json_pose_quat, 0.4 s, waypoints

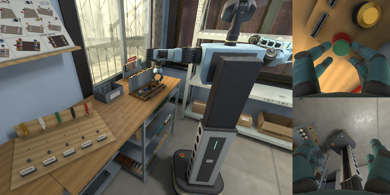R 347 -301 271, 0 0 -100, -68 -73 0, 112, tips 19 -66 131, 19 66 131, -19 66 131, -19 -66 131. L 491 418 64, 0 0 -100, -10 100 0, 38, tips 19 27 131, 19 -27 131, -19 -27 131, -19 26 131. Base. Camera -873 420 676, 85 7 -52, 9 -100 0
{"right": {"position": [0.347, -0.301, 0.271], "rotation": [0.001, -0.930, 0.368, 0.001], "gripper": 0.112, "thumb": [0.019, -0.066, 0.131], "index": [0.019, 0.066, 0.131], "middle": [-0.019, 0.066, 0.131], "ring": [-0.019, -0.066, 0.131]}, "left": {"position": [0.491, 0.418, 0.064], "rotation": [0.001, -0.048, 0.999, 0.002], "gripper": 0.038, "thumb": [0.019, 0.027, 0.131], "index": [0.019, -0.027, 0.131], "middle": [-0.019, -0.027, 0.131], "ring": [-0.019, 0.026, 0.131]}, "base": [0.000, 0.000, 0.000]}

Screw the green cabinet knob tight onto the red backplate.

{"right": {"position": [0.347, -0.300, 0.271]}, "left": {"position": [0.487, 0.432, 0.064], "rotation": [0.002, -0.491, 0.871, 0.000]}}
